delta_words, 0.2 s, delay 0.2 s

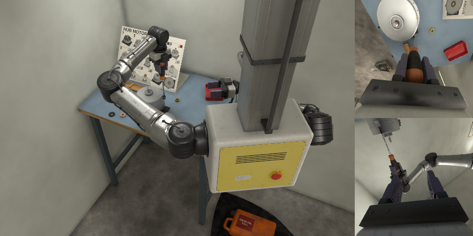R 123 914 1132, -99 0 -10, 10 0 -99, 56. L -113 849 1228, 0 100 0, 78 0 62, 29. Base. Camera 1922, -3 69 72, 100 4 0

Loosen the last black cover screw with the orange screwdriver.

R right 0 L down 6 near 1 ccw 11 close 6 B500500500
